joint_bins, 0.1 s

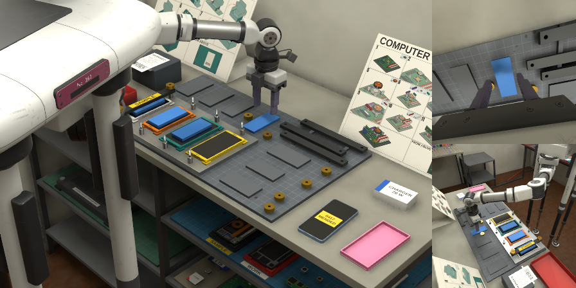R joints -26 97 101 77 80 81 -34, 832 -126 913, -1 0 -100, -28 -96 0, 53. Torso joints 672. Base. Camera -774 -891 1929, 73 42 -54, 49 -87 -2

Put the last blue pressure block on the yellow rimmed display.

128 127 129 128 129 127 128 124 128 128 128 128
